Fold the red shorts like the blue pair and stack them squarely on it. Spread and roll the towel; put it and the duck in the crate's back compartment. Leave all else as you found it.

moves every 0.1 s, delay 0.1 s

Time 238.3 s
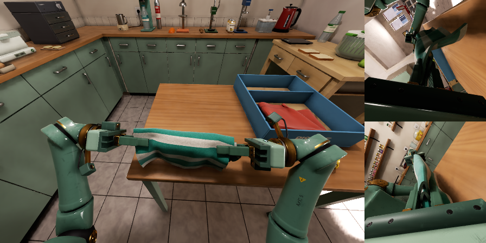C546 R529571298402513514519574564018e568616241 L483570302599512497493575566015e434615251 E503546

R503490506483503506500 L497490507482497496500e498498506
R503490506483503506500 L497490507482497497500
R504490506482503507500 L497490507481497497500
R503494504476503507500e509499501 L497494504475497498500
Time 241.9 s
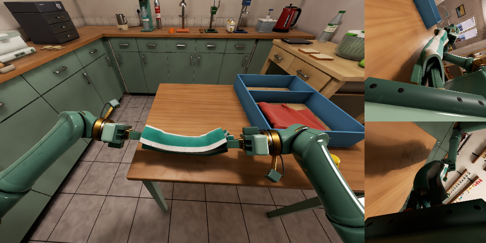C546 R529582307407532517465429439016e613600243 L484581311595531500523428434014e389587256 E503546

R502512501495502495500 L499511501496499507500
R502511501495502495500e501498502 L499511500497499506500e500498503
R501510500496501494500 L499510500497499506500e500499502
R501507500 L499507500
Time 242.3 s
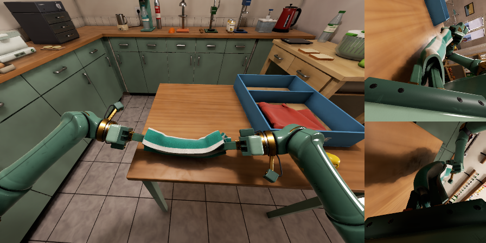C546 R529587307409539516459428444016e613599244 L484586311593538500530427438014e389587258 E503546

L498503500499499503500
hold
R501500499
hold
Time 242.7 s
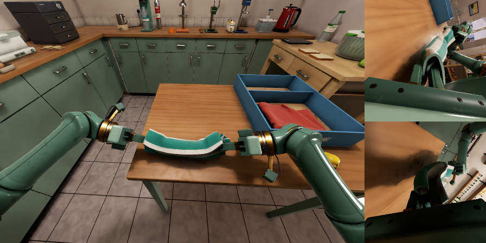C546 R529588307410540516458428444016e613599244 L484587312592540500531427439014e389586258 E503546

R501500499499501499500
R502502499499501498500 L499502499
R502505499499500497500 L499505499500500502500
R501505499499500497500 L499505500500500503500
R501504500500500497509 L499503500500500504510
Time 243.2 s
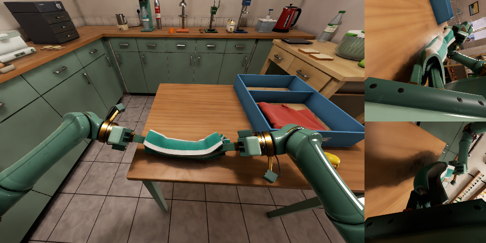C546 R529589307410542516457428445016e614599244 L484588311591540500532428439014e389586258 E503546

hold
R502501499500500498512 L499501499500500502504
R501500499
L499500499
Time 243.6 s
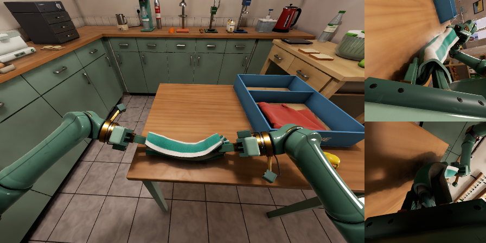C546 R530590307412544516455430445030e614598244 L484589312590543500534429439028e389586258 E503546

R503498499 L497499499
R507497498 L494498499
R513496497501500499500 L489496500501500501500
R518494497501499499500 L485495500
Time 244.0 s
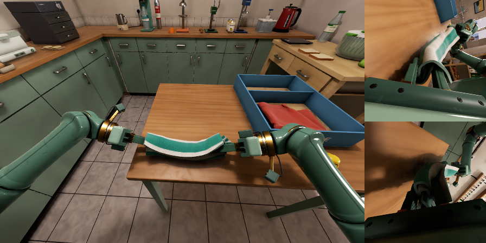C546 R532589307412544516455430445030e617597243 L482588311590544500534429439028e387584257 E503546

R522492497 L483495499501501501500
R523492496500499499500 L482494500501501501500
R522491496e513489492 L482493500501501501500
R520491497501499498500e511490493 L484493499
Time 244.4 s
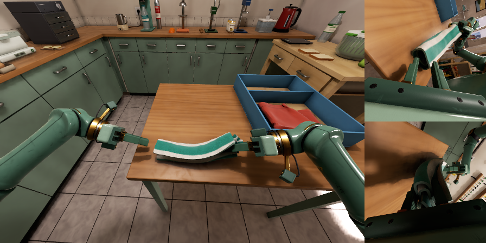C546 R541586305412545516454431444030e623592240 L474586312589545500535430437028e383580255 E503546

R515491498e509491496 L488493499501501501500
R510492498501499498509 L492493500501501502509
R505492499502498495500 L496493500503502505500
R502492499504497492512 L499494500505503508507
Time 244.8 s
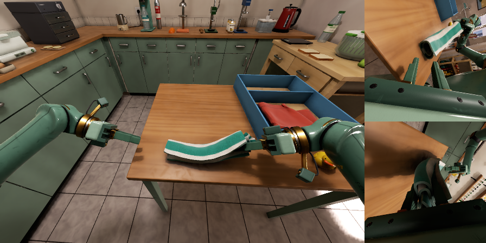C546 R547583305414548515453433442039e627587240 L470583312588547500536432436037e381576255 E503546

R500493499505496490500 L500493500506504509500
R500493500505495489507 L501493500507505509508
R499493500504495489500 L501493500507505509500
R498493500504495490507 L502493500506505509507
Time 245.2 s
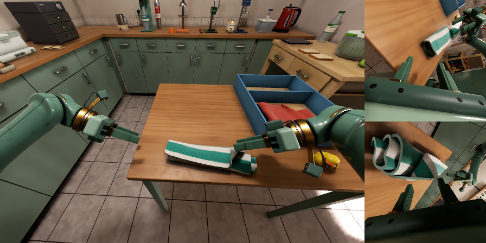C546 R547580305421559514448445435054e629581247 L470581312581558499540444428053e381572260 E503546

R497493500504495490500 L502493499506506510500
R497493500504495490507 L503493499506506510508
R495493500504494490500 L504492499506506509500
R494493500504494490507 L505492500506506509507
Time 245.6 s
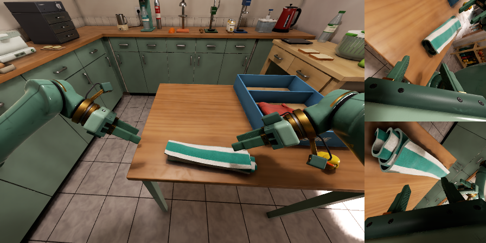C546 R546577305429570512445457428068e629575256 L471578312572569498541456420068e384569268 E503546

R493493501503494490500 L506492500505506509500
R491493501503494490508 L507492500505506509508
R489493502503493490500 L509492499505506509500
R488492502503493490507 L510492499505507510507e516491524
